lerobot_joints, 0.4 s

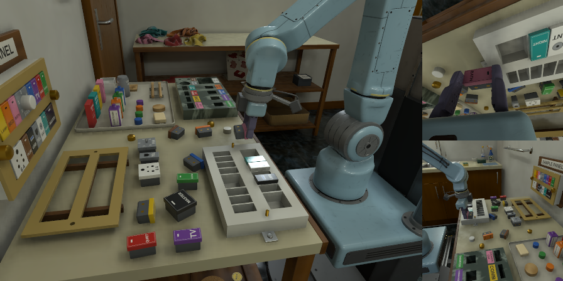R joints -3 -4 0 134 -15 53 -2, 361 12 72, 9 -1 -100, 14 99 0, 44. Torso joints 322. Camera 576 600 388, -17 -86 -48, -98 19 2
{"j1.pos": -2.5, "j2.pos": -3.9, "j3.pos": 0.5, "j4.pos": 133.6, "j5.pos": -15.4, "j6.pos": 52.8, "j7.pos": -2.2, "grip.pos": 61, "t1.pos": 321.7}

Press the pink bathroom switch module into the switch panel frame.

{"j1.pos": -4.9, "j2.pos": 6.8, "j3.pos": 3.6, "j4.pos": 120.3, "j5.pos": -13.0, "j6.pos": 72.5, "j7.pos": 12.5, "grip.pos": 58, "t1.pos": 321.7}
